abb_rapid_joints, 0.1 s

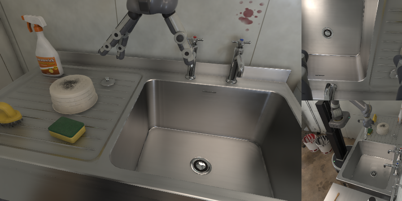R joints 43 20 23 99 -30 74 -127, 545 -211 530, 0 0 -100, 0 100 0, 152, tips 0 -93 176, 30 124 157, 0 90 178, -30 124 157. Torso joints 832. Camera 66 -318 734, 79 19 -58, 22 -97 -1
MoveAbsJ [42.5,20.2,23.5,98.9,-29.5,74.0,-126.9], vmax, fine, tool0;
g_MoveTo 152.3;
Set_thumb [0.0,-92.9,175.8];
Set_index [30.3,124.4,157.3];
Set_middle [0.0,90.1,178.2];
Set_ring [-30.3,124.4,157.3];
Set_torso [831.9];

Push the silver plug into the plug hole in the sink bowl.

MoveAbsJ [42.2,20.3,23.5,98.8,-29.6,73.9,-126.6], vmax, fine, tool0;
Set_thumb [0.0,-87.9,175.8];
Set_index [30.3,124.9,157.1];
Set_middle [0.0,85.1,178.2];
Set_ring [-30.3,124.9,157.1];
